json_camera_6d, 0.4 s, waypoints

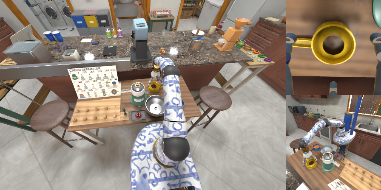R 119 -132 978, 0 60 80, -93 -29 22, 142, tips 0 -82 147, 71 41 147, -72 41 147. Base. Head -6 54. Camera 800, 0 -59 -81
{"arm": {"position": [0.119, -0.132, 0.978], "rotation": [-0.366, 0.744, -0.559, -0.931, -0.293, 0.219], "gripper": 0.142, "thumb": [0.000, -0.082, 0.147], "index": [0.071, 0.041, 0.147], "middle": [-0.072, 0.041, 0.147]}, "base": [0.000, 0.000, 0.000], "head": [-0.113, 0.943]}

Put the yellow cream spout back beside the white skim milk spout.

{"arm": {"position": [0.119, -0.117, 0.998], "rotation": [-0.366, 0.749, -0.553, -0.931, -0.294, 0.218], "gripper": 0.142, "thumb": [0.000, -0.082, 0.147], "index": [0.071, 0.041, 0.147], "middle": [-0.071, 0.041, 0.147]}, "base": [0.000, 0.000, 0.000], "head": [-0.113, 0.943]}
